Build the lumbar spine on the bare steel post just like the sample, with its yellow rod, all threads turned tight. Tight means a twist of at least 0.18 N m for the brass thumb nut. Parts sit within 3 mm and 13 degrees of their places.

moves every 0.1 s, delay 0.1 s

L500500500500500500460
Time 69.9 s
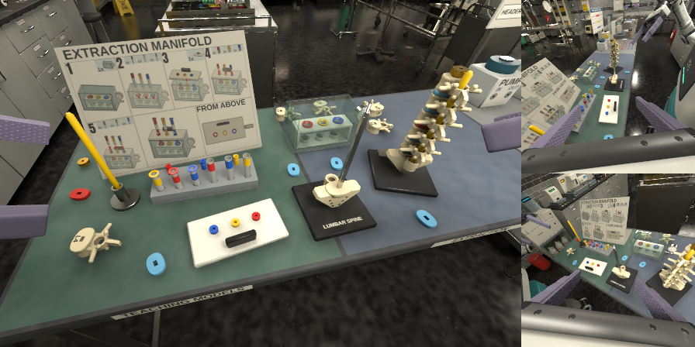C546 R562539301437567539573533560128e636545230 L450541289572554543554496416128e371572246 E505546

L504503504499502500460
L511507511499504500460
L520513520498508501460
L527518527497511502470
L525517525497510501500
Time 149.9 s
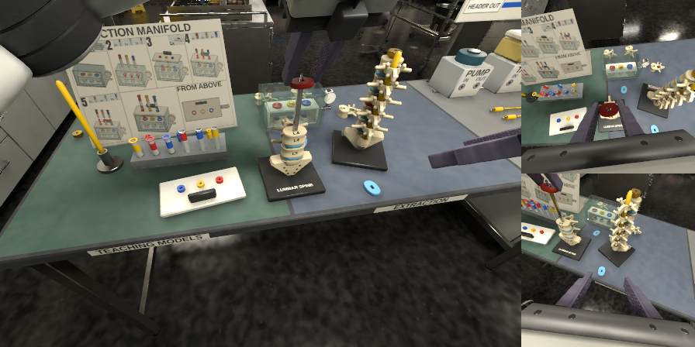C546 R581568325475579557592500540075e637540228 L517549354487586550597501525043e457509300 E505546

L501502499500510500500
L501502499500505500500
L500503500500498500500
L500502500499496500500
hold
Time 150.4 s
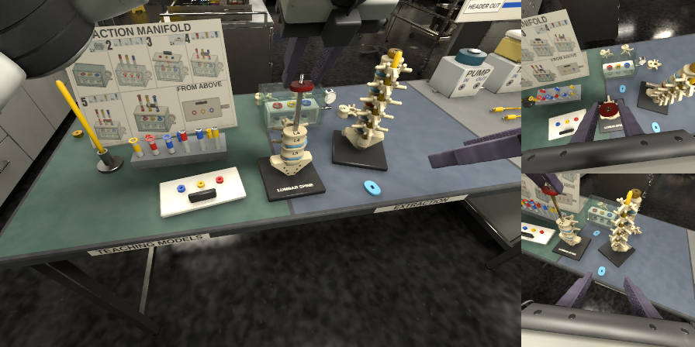C546 R581568325475579557592500540075e637540228 L517550354489586550598501520043e454510301 E505546

hold
hold
L501514500504501501500
L501530500507500501500
L500545500505500501500
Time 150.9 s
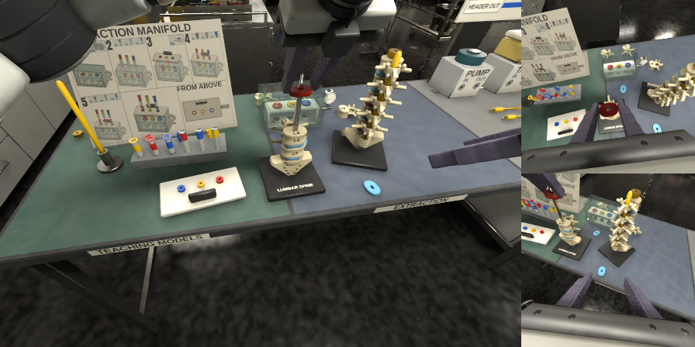C546 R581568325475579557592500540075e637540228 L517552354489585552598501520043e454511301 E505546

L500550500
L500538500
L500519500
L501507500
L500504500
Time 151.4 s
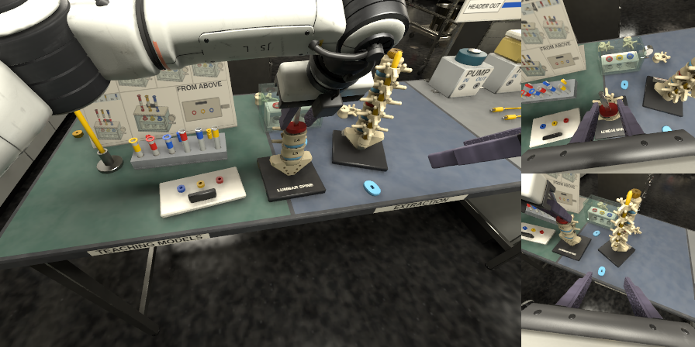C546 R581568325475579557592500540075e637540227 L517572354488582556598501520043e451520304 E505546

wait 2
L500501500500500500540
L500501500500500500540
L500501500500500500540
L500501500500500500540
L500501500500500500540
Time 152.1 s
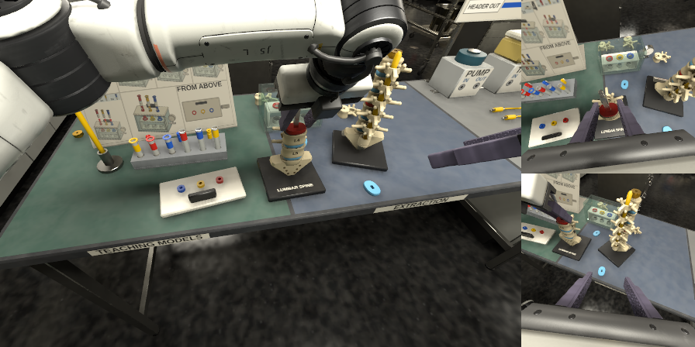C546 R581568325475579557592500540075e637540228 L517573354488582556598500520050e451521304 E505546

L500500500500500500540
L500500500500500500521
hold
hold
hold
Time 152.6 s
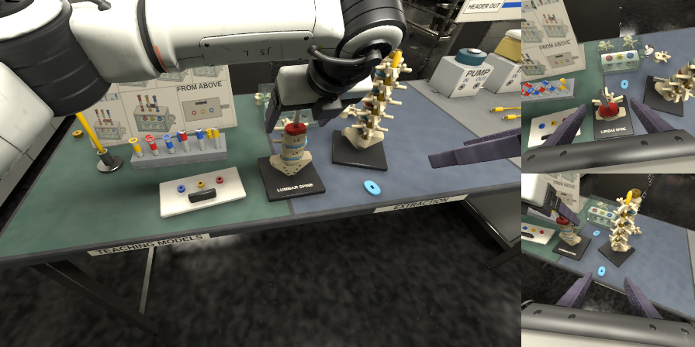C546 R581568325475579557592500540075e637540228 L518573354488582556598500520103e451521304 E505546

L501494497
L502485491500500501500
L501475484499500501500
L498467478498500500500
L492465478497501500500e491471492
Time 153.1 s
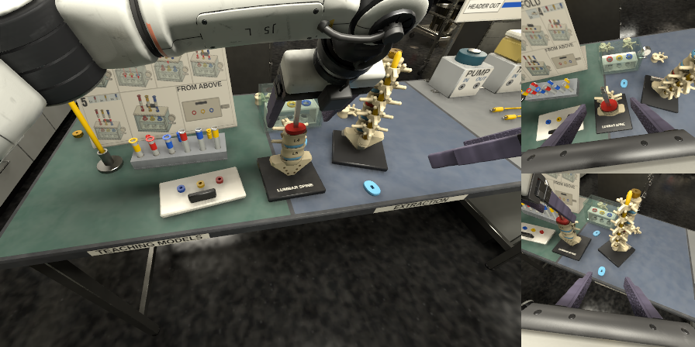C546 R581568325475579557592500540075e636540228 L518565349488583555598501520103e452518303 E505546

L484470482496501500500e484471492
L474476487495501501500e475474492
L464480491493502501500e466478492
L457483498493501500500e461480491
L454488507493499500500e462489493
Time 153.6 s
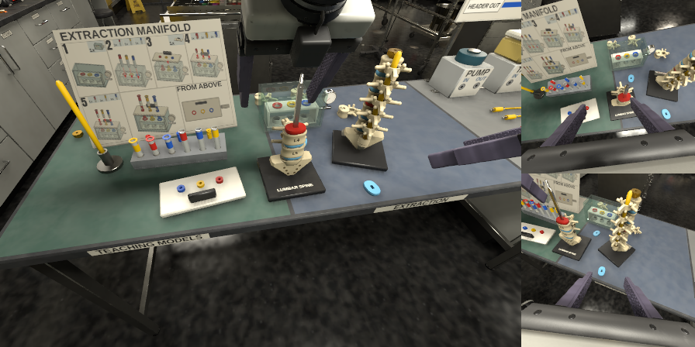C546 R581568325475579557592500540075e636540227 L507551341489586549598503518103e440504299 E505546

L455493517494496500500
L458498526496494499500
L460502531498494499500
L462504533499493499500
L462505533500493499500
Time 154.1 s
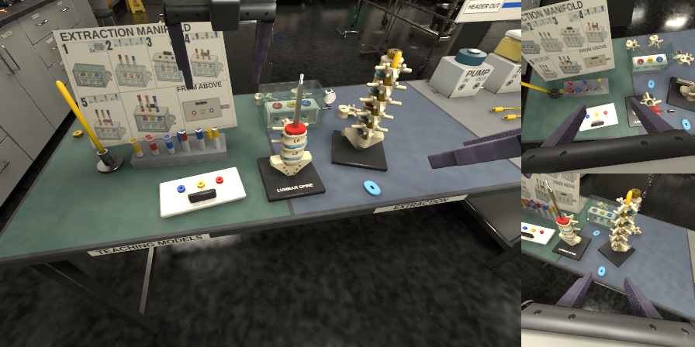C546 R581568325475579557592500540075e637540227 L481548353487591540597503525103e423503297 E505546

L461505532500494499500
L459504529499495499500
L458504527498496499500
L460504524498497499500
L465503520499497499500
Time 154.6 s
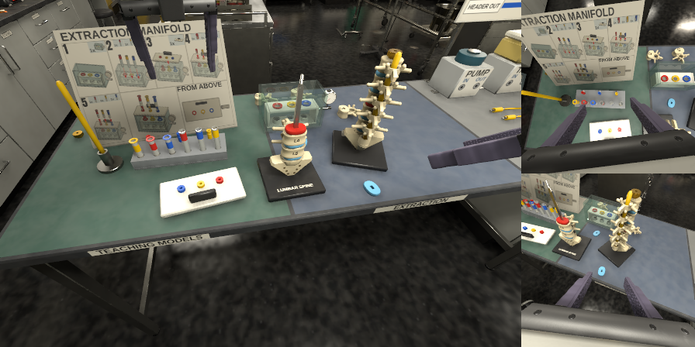C546 R581568325475579557592500540075e637540227 L461551368485592536594502534103e415508297 E505546

L473502514499498499500
L482501509
L491501505
L497500502
hold
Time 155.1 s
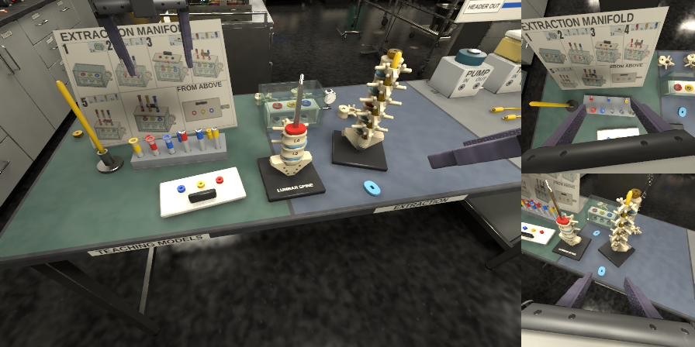C546 R581568325475579557592500540075e637540227 L448552375486593534593501537103e411511297 E505546

hold
L500500500
B501500499
B505500490
B513500473
L502500501 B521499455
R502501501 L503501502 B527498444
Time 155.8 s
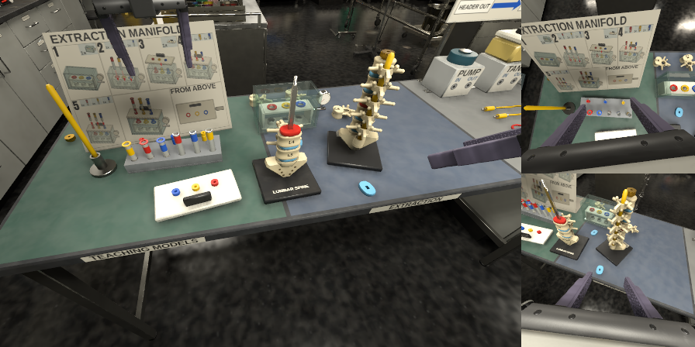C546 R581568325476579557592500540075e637540228 L448552375486593534593501537103e411511297 E505546

R502501500 B529498441
L501500500 B527499445
B521500456
B512500473
R499499499 L498499499 B506499488
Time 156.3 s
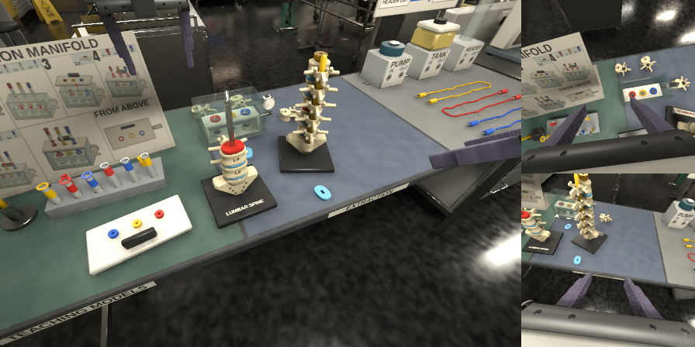C546 R581568324475579557592500540075e637540226 L448552375486593534593501537103e413510299 E505546

R498499499 L497499498 B512499487
L499500500 B527499472
R501502503 B542499454
L503503504499500500500 B551498444
R502501501 B554497441
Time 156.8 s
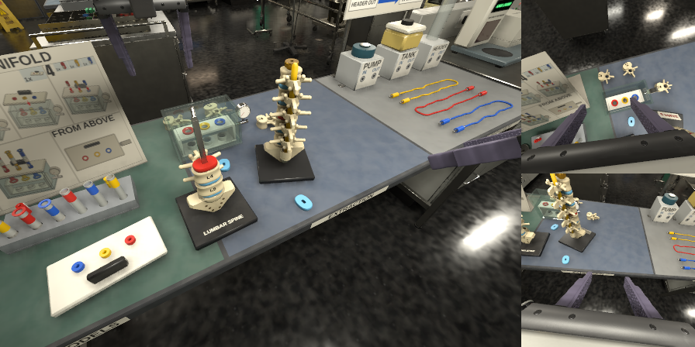C546 R581568325476578557592500540075e637540227 L448552375486593534593501537103e411511297 E505546

L501499499 B550497445
B541498455
B527499470
L498498498 B511500488
R498498498 L497498497
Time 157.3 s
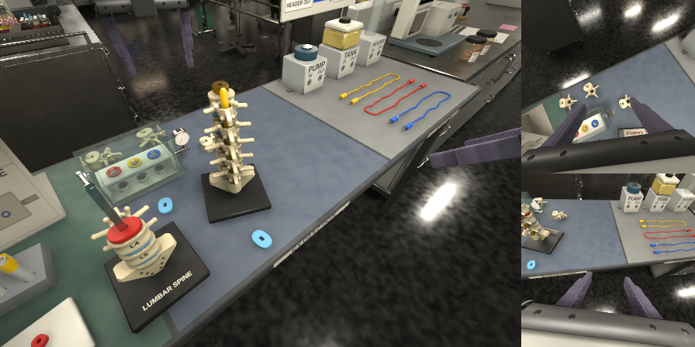C546 R581569324475579556592500540075e636540226 L448552375486593533593501537103e411510296 E505546

hold
hold
hold
hold
hold
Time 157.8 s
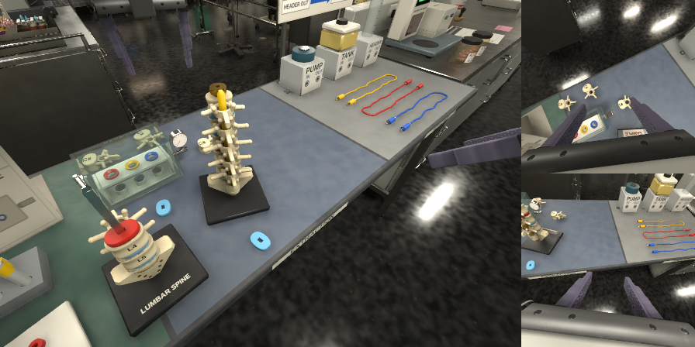C546 R581568325475579557592500540075e636540227 L448552375486593534593501537103e411511297 E505546

L492509502499500499500
L484519506497499499500
L475530510496498498500
L470538513496497498500
L467541514497497498500
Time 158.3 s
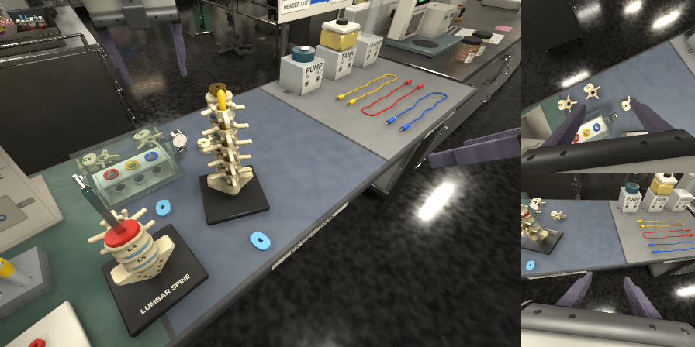C546 R581568325475579557592500540075e637540227 L441560377487595530593500538103e409515297 E505546

L466541515498497499500
L466541514499498499500
L468541513499498499500
L475541511
L484539509
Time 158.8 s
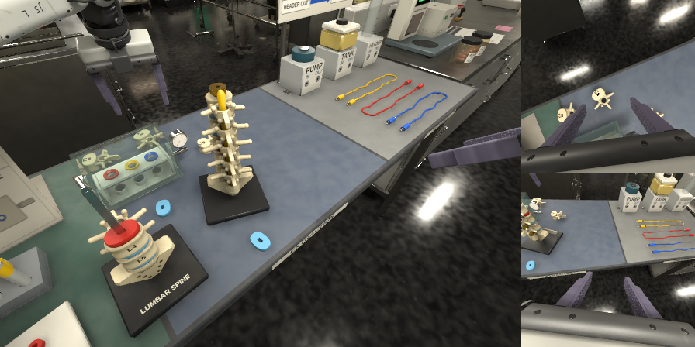C546 R581568325475579557592500540075e637540227 L425580384489596525591500542103e405526298 E505546

L491531506
L496521503
L500511501
L500505501
hold
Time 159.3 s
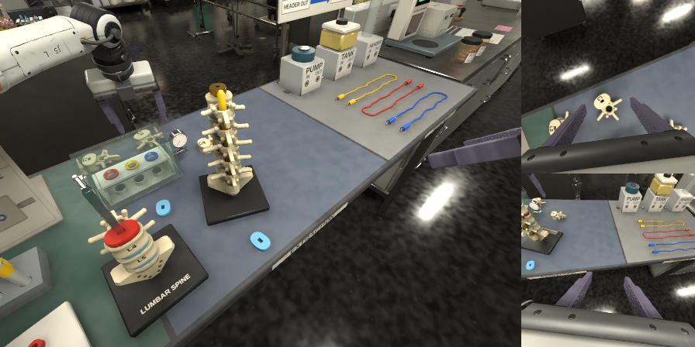C546 R581568325475579557592500540075e637540227 L418597388488596525590500543103e404533299 E505546

hold
hold
L500507501
L499515501
L499522502
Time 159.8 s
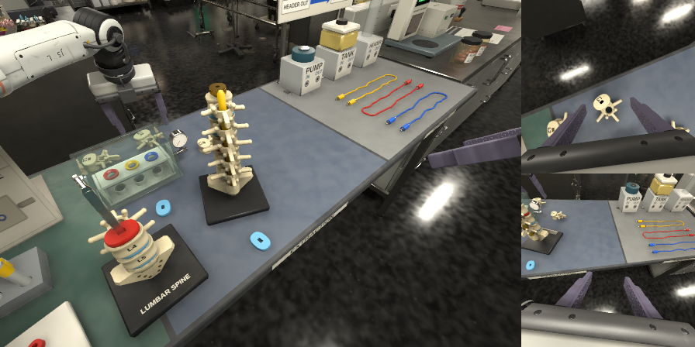C546 R581568325475579557592500540075e637540228 L418600388488596525590500543103e405534299 E505546

L498523503
L499520503
L499513502
L500507501
L500503500
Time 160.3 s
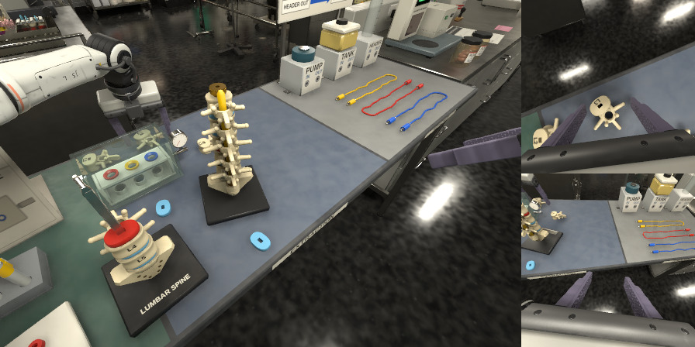C546 R581568325475579557592500540075e637540227 L417610389488596525590500543103e406539300 E505546

L500501500
hold
hold
L500500500499500500460
L500500500499500500460
L500500500500500500460
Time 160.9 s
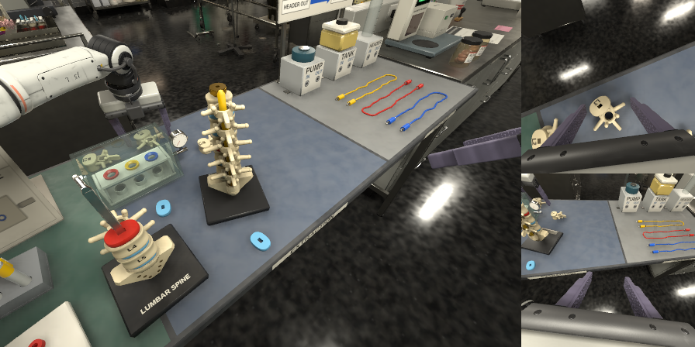C546 R581568325475579557592500540075e637540227 L417610390488596524590500543103e407539300 E505546

hold
hold
L500500500500500500460
L500500500500500500490
L500500500500500500490
L500492500500501500490
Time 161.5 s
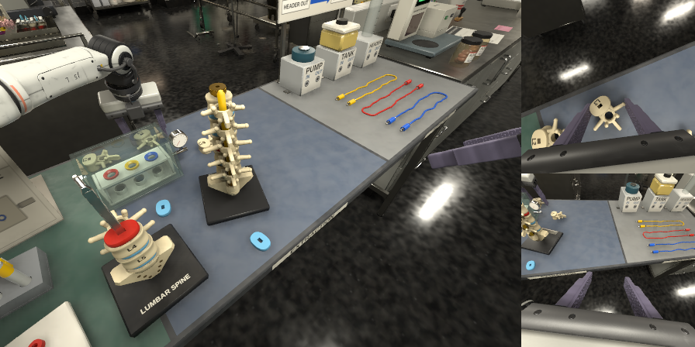C546 R581568325475579557592500540075e637540227 L417610389488596525590500543077e407539300 E505546

L499478499500503501500
L497467498500509501500
L496465497499517501500
L495468496499522501500
L494472495500523501500
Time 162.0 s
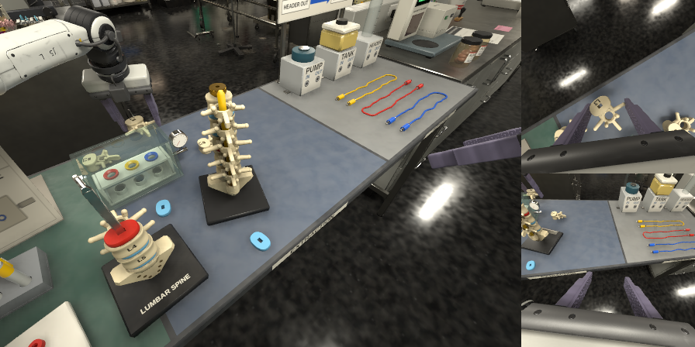C546 R581568325475579557592500540075e637540227 L416596389492596526597502525077e404534298 E505546

L494476494500523501500
L495478493499523501500
L497478492500523501500
L497479490500523501500
L498480487500523500500
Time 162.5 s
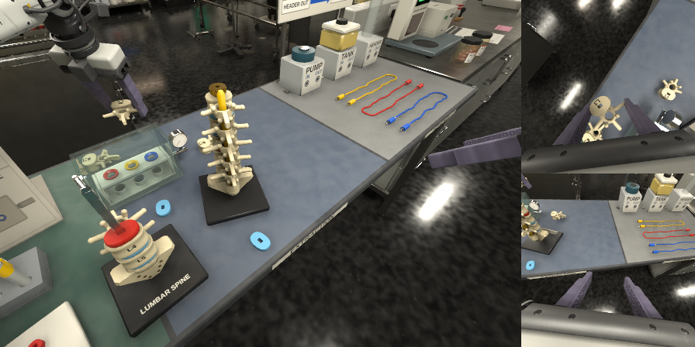C546 R581568325475579557592500540075e637540227 L413583385502596528598504481077e396529294 E505546

L499480485500523500500
L500480482500524501500
L502480479500524500500
L504480475500523500500
L505480472500523500500e485494484
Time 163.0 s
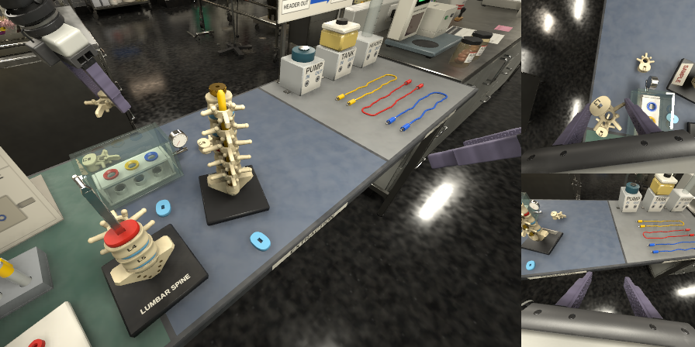C546 R581568325475579557592500540075e637540227 L413572375513596525580505440077e389526288 E505546

L507480468500524499500e485494484
L509481464499524499500
L511481461499523499500
L513481458498523499500
L515481456498524499500
